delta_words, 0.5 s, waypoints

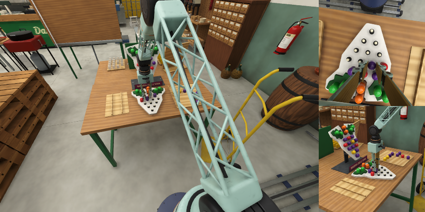R -112 702 841, 0 100 0, -97 0 -23, 33. Camera 1591, 0 70 71, 100 0 0

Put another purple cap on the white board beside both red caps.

R down 9 tipaway 0 open 15
